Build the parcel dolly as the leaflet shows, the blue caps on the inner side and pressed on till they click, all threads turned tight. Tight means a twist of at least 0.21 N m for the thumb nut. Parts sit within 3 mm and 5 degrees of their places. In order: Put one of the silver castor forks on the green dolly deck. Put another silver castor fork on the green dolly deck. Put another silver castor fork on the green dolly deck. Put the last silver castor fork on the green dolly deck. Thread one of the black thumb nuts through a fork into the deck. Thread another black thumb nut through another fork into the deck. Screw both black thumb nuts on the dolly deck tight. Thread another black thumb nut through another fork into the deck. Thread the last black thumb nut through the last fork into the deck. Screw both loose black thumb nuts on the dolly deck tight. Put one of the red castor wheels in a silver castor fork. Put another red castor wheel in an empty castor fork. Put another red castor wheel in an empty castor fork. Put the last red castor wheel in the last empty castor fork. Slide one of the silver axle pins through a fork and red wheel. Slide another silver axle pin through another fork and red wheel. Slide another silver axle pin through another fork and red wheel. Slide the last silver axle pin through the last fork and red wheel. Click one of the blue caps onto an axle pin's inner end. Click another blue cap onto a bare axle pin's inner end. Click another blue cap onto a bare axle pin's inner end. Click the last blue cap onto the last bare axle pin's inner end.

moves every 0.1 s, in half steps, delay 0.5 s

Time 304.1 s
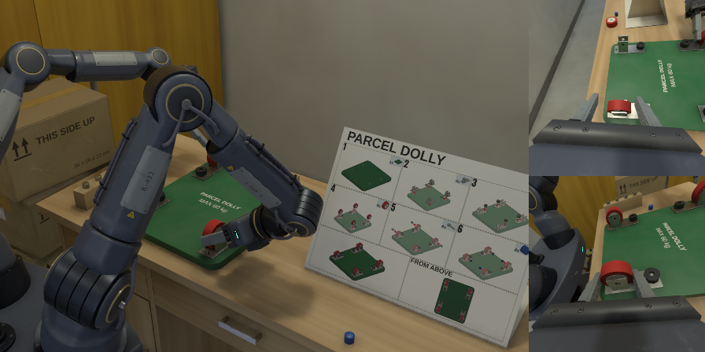C530 R472689512427552544560517578054e464598479 L469675599564569466440517422066e369618573

hold
hold
hold
hold
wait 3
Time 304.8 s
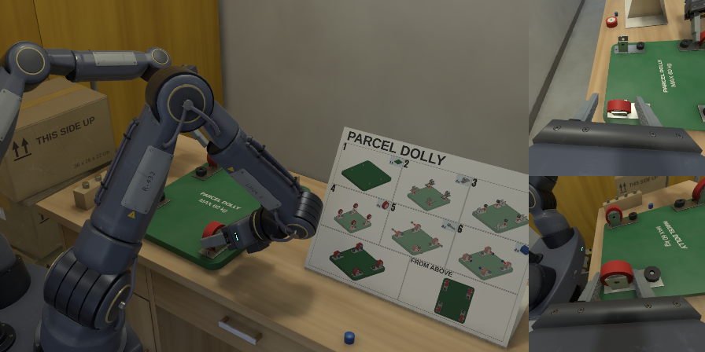C530 R472689512427552544560517578054e465598479 L469675599564569466440517422066e369618573

R500494500
R500486500e492496501
R498472499e483488492
R498458499
R500448500
R502442504500500497510
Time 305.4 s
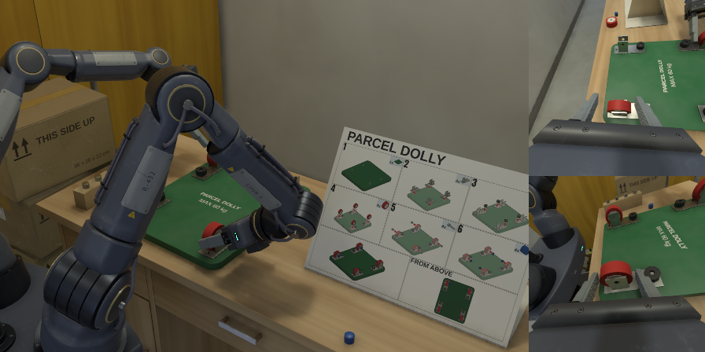C530 R472689512427552544560517578066e465598479 L469675599564569466440517422066e369618573

R512442514499500489500
R526448526498498478500
R547458543495496458500
R566466558492494443500e459486503
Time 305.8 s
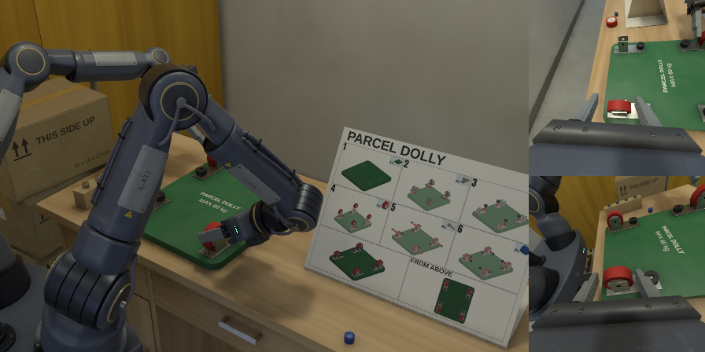C530 R472683512427552544560517578066e461595475 L469675599564569466440517422066e369618573

R583476566490492430500e459492526
R593486570487490423500e461502546
R604494568484488421500e464512564
R610500565480486422500e468522582
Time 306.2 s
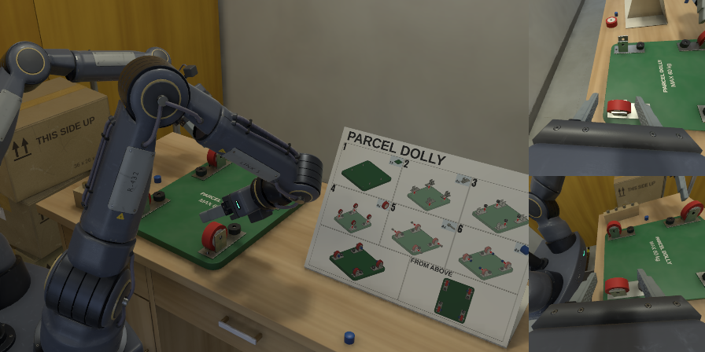C530 R476672516433561543561511578076e454590468 L469675599564569466440517422066e369618573

R616508560473484422500
R617514553469484424500
R620520545465484426500
R624522541462484426500
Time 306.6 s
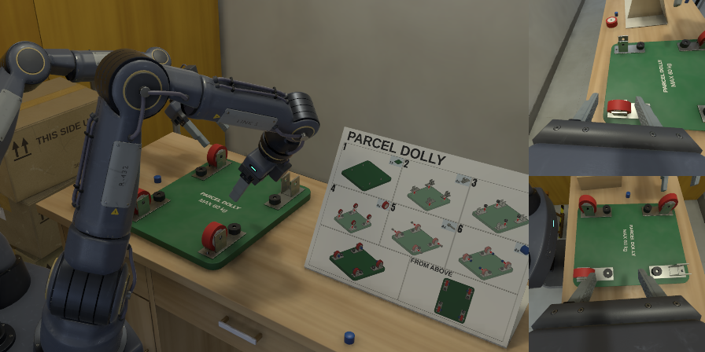C530 R494668530469589534556488582076e446590476 L469675599564569466440517422066e369619573

R621528531461486433500
R621534522461488440500
R623544509466492452500
R619554498475494464500
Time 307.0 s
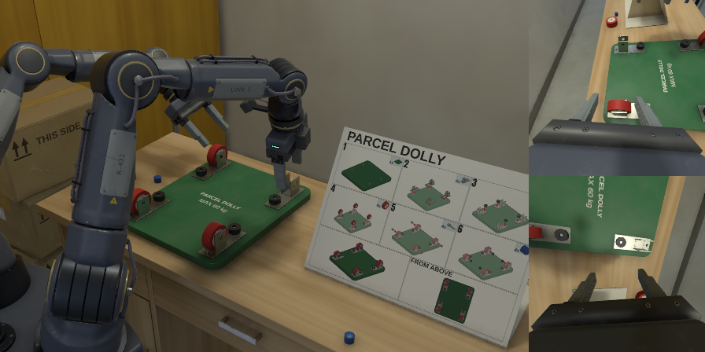C530 R518669542518597514536480591076e441599496 L469675599564569466440517422066e369618573

R602560485485496480500
R582562478 L498498496
R554548477
R531534481501500498500
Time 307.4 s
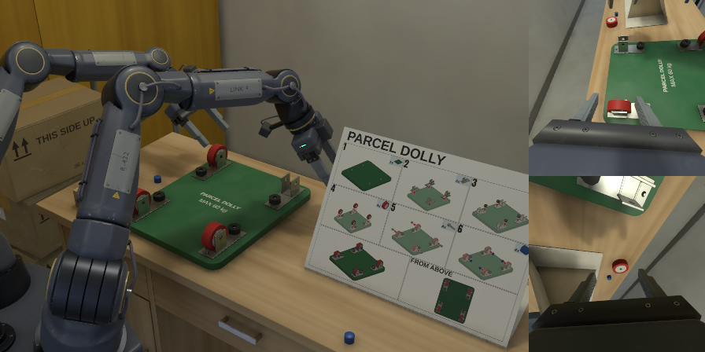C530 R543675549559581493521493598076e443617515 L469675599564568466440517422066e369618573

R513516490
R503506493
hold
hold
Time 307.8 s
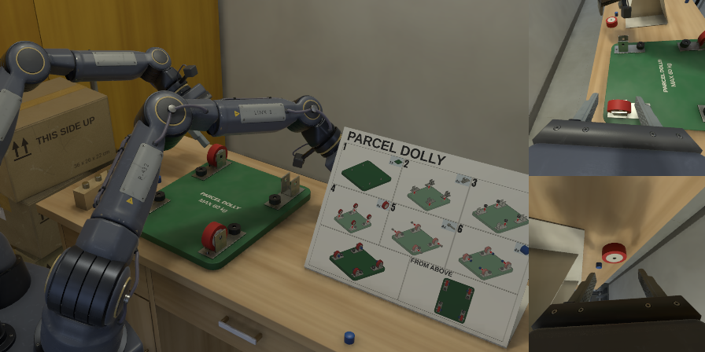C530 R562686547568572487519500598076e454629519 L469675599564569466440517422066e369618573

hold
hold
hold
R500500497
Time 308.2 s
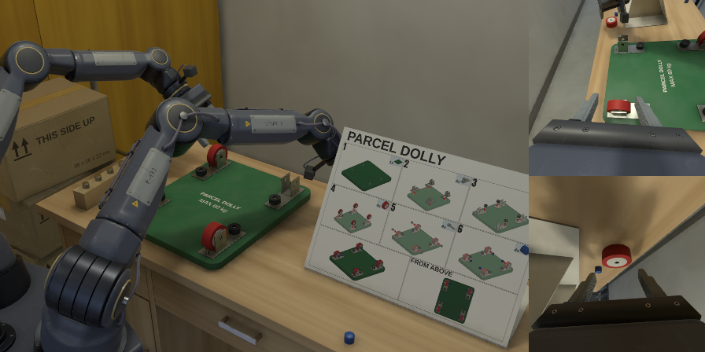C530 R565689545568572488518499598076e455630519 L469675599564568466440517422066e369618573

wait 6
R498502499
R498506499
R500518500
R500526500
R499530502e500528513
R499528502e500528513
R499520502e504520508
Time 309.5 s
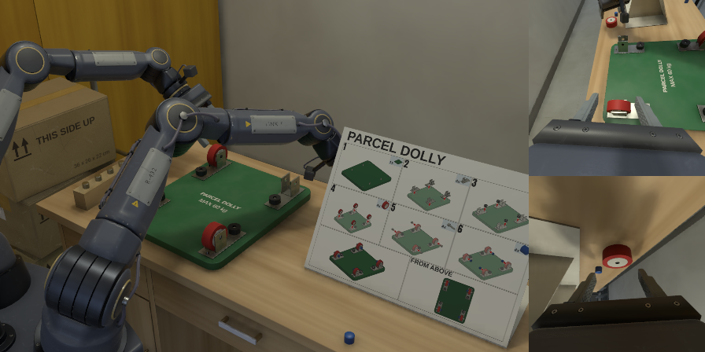C530 R565690545568572488518499598076e455630519 L469675599564568466440517422066e369618573

R498512499e505510504
R498506499e504506501
hold
hold
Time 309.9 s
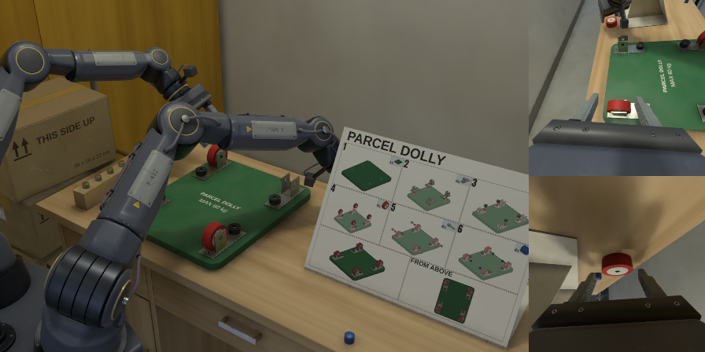C530 R565696546568572488518499598076e455635521 L469675599564569466440517422066e369618573

R500496497500500500460
R498498499500500500460
R498498499500500500460
hold
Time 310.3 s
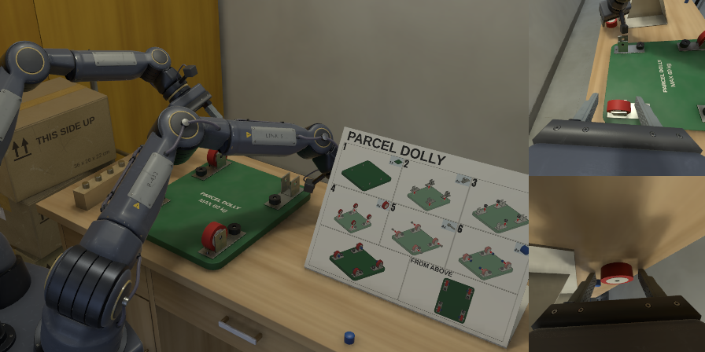C530 R565698546568572488518500598076e455635522 L469675599564568466440517422066e369618573

R500498497500500500460
R500498497500500500460
R498498499500500500490
R498498499500500500490
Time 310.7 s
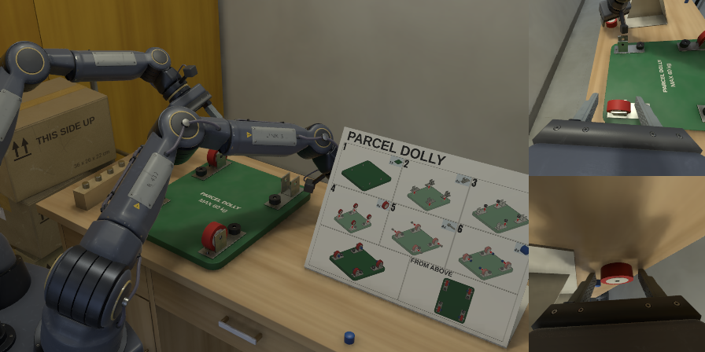C530 R565698546568572488518500598068e456635522 L469675599564568466440517422066e369618573

R498498499500500500490
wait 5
R498490499
R498480499498500499500
R494464498496496499500
R487454500490492502500
R475452503479480504500
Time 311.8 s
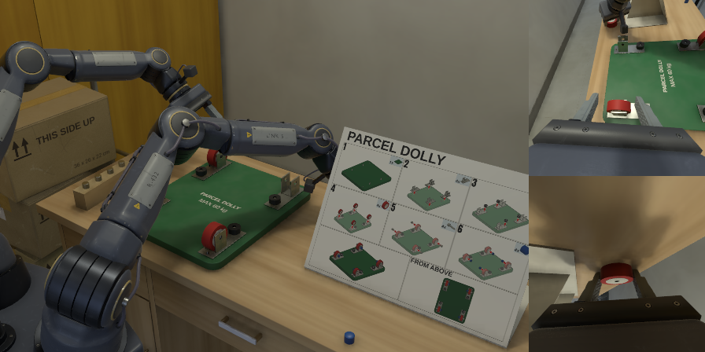C530 R565698546568572487518500598054e456635521 L469675599564568466440517422066e369618573

R463458504467470506500
R452470505454460509500
R448480507447454511500
R446488510444450512500
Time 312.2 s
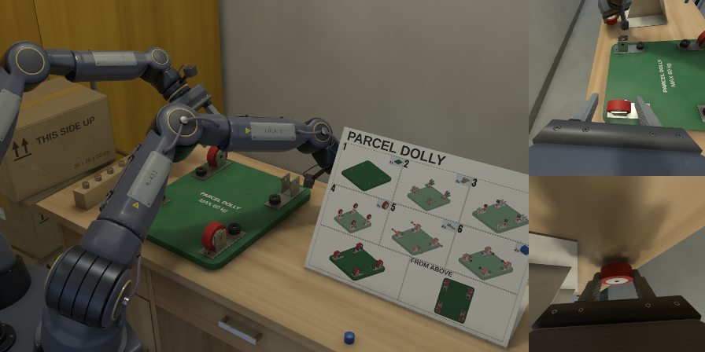C530 R564692546568572487516503599054e454632520 L469675599564568466440517422066e369618573

R446488510443450513500
R444488512442450515500
R447488511443450516500
R447486514443450516500
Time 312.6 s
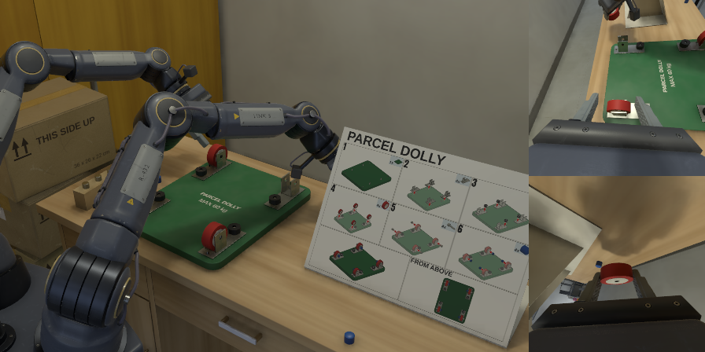C530 R555686547568572484488533594054e448626519 L469675599564568466440517422066e369618573

R447484514443450516500
R449484516445450517500
R448484517444450519500
R451482517445452520500
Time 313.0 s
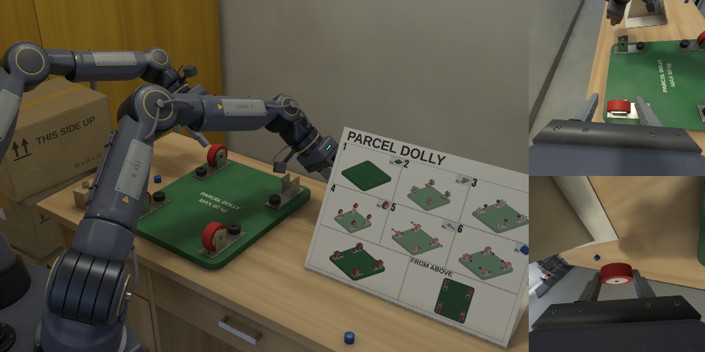C530 R544684550567571479454562563054e443621518 L469675599564568466440517422066e369618573

R451480520445452520500e489498501
R451478520444450522500e489500501
R452480521444450522500
R454480522446450523500
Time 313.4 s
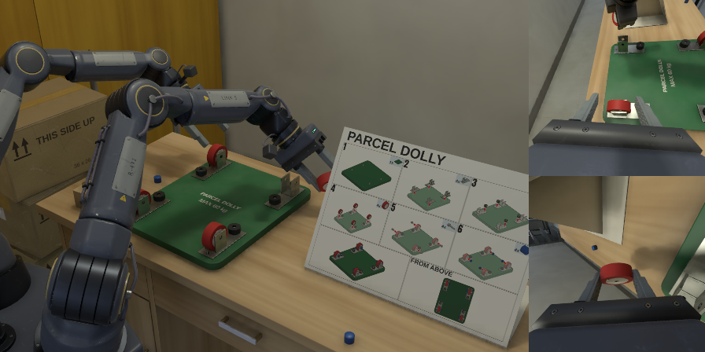C530 R533681554567570475431571514054e439618517 L469675599564568466440517422066e369618573

R456480523446452523500
R460488521452458521500
R467496519461466517500
R479506514474478513500
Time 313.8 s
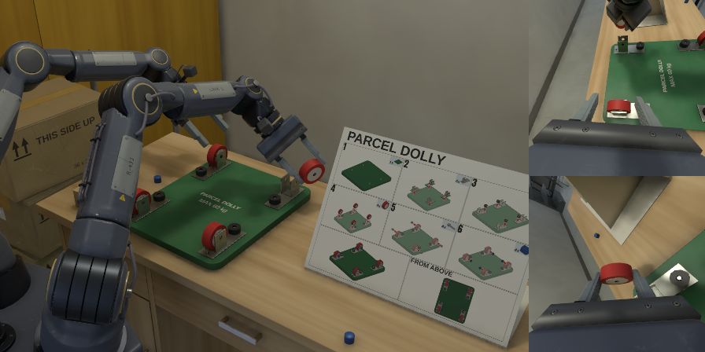C530 R523677558566569470425555462054e437617516 L469675599564568466440517422066e369618573

R488510508487486507500
R495510503
R497506500
R500502497500500500500
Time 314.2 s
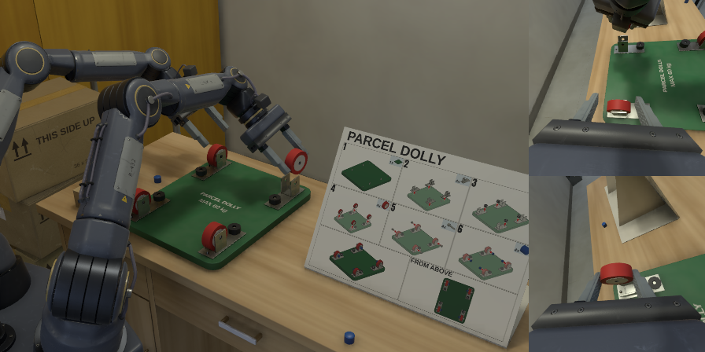C530 R515674563565568467436524427054e436618517 L469675599564568466440517422066e369618573

R500500497
hold
hold
hold
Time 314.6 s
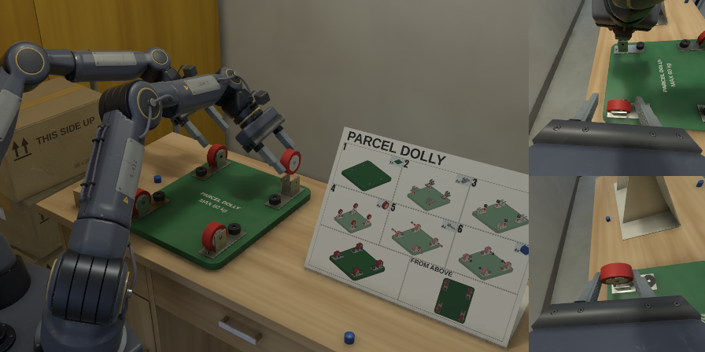C530 R514676565565568466441518422054e436619518 L469675599564568466440517422066e369618573

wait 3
R500500497
R500504497
R498506499
R498510499
R500512497
R500512497
hold
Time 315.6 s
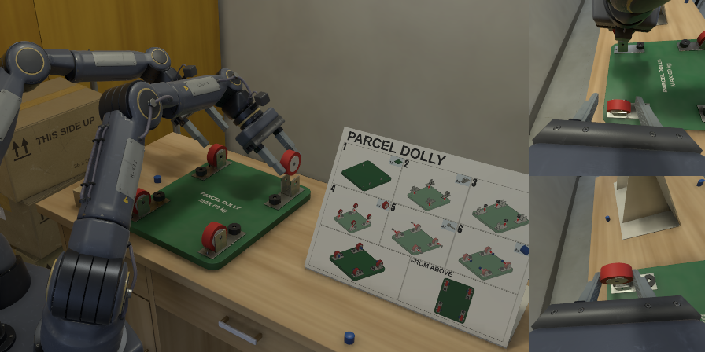C530 R514677564565568466441517421054e436620518 L469675599564568466440517422066e369618573

R498502499
hold
hold
hold
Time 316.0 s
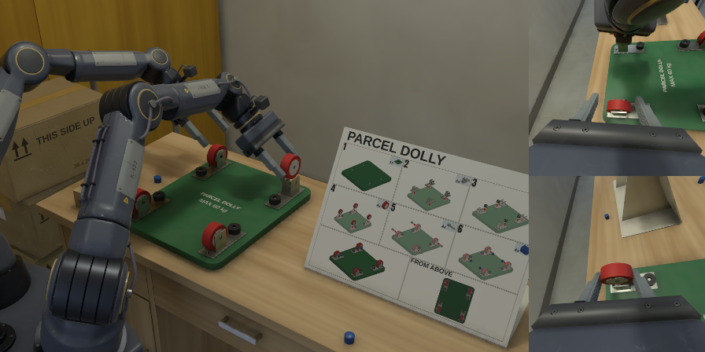C530 R514680564565568466441518422054e436620519 L469675599564568466440517422066e369618573

R500502497
R500506497
R500512497
R500518497
R500524497
R498528499
R500524500
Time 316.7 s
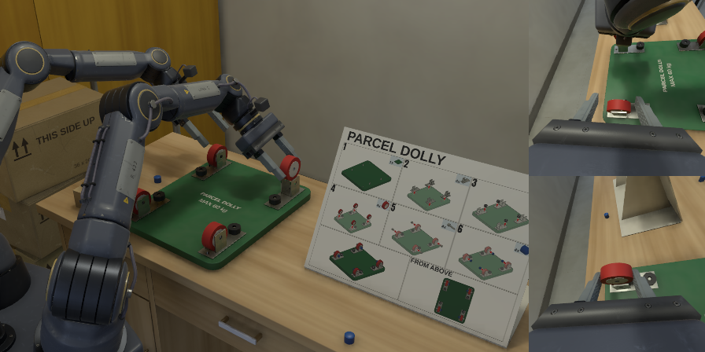C530 R513680564565569466441518422054e436621519 L469675599564568466440517422066e369618573

R500520497
R500514497
R498508499
hold
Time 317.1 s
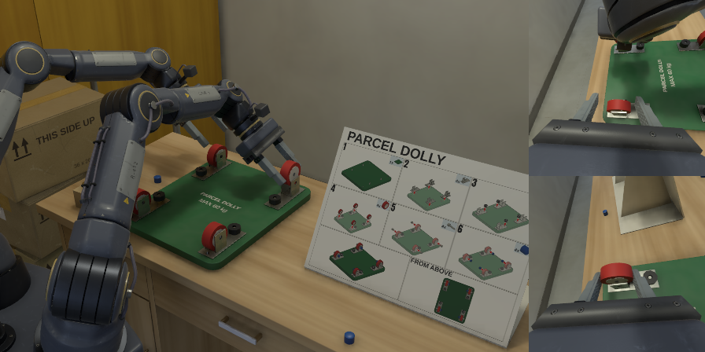C530 R513685564565568466440517422054e436622520 L469675599564568466440517422066e369618573

R500500497
hold
hold
R498498499500502500512
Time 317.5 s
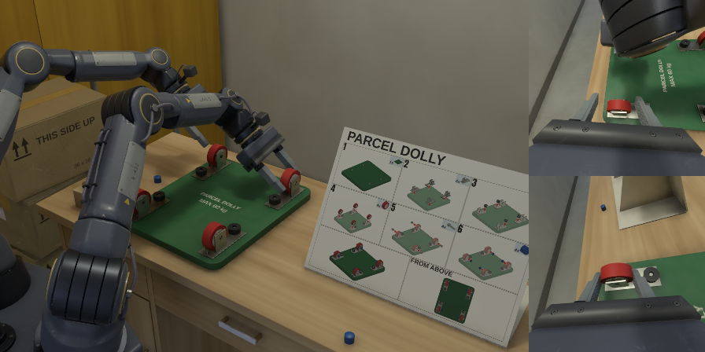C530 R513689565565568466441517422054e436624521 L469675599564568466440517422066e369618573

hold
R501498498500500500500
hold
R500498497
hold
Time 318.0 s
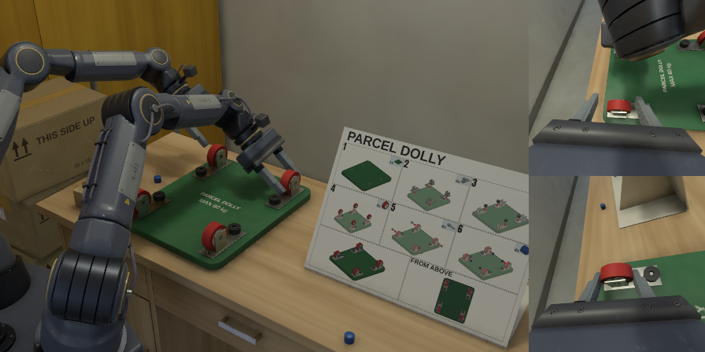C530 R513689564565568466440517422054e436624521 L469675599564568466440517422066e369618573

hold
hold
hold
hold
